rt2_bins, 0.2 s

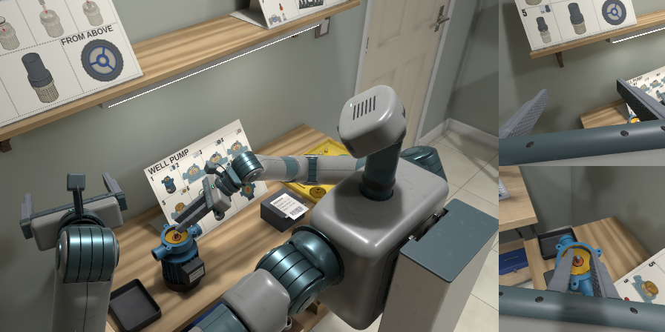R 531 187 1023, 37 68 -63, 86 -51 -4, 30. L 411 481 1396, 92 -26 -28, -28 -96 -3, 128. Base. Camera -288 668 1939, 58 -54 -61, -68 -73 -1

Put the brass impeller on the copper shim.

0 126 92 138 125 150 111 190 128 128 128 128 128 128 0 128 128 128
